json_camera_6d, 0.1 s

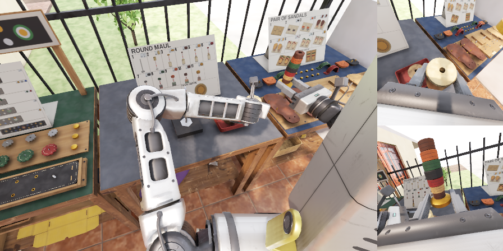R 333 -147 617, -47 -68 57, 88 -37 29, 45. L 250 -85 706, 37 -21 90, 90 34 -29, 58. Base. Camera 666, -1 -63 -77
{"right": {"position": [0.333, -0.147, 0.617], "rotation": [-0.013, -0.636, -0.771, 0.882, -0.371, 0.292], "gripper": 0.045}, "left": {"position": [0.250, -0.085, 0.706], "rotation": [0.246, -0.916, -0.316, 0.896, 0.339, -0.286], "gripper": 0.058}, "base": [0.000, 0.000, 0.000]}

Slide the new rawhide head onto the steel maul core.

{"right": {"position": [0.333, -0.147, 0.616], "rotation": [-0.012, -0.636, -0.772, 0.882, -0.371, 0.291], "gripper": 0.035}, "left": {"position": [0.208, -0.110, 0.686], "rotation": [0.240, -0.920, -0.311, 0.902, 0.330, -0.279], "gripper": 0.047}, "base": [0.000, 0.000, 0.000]}
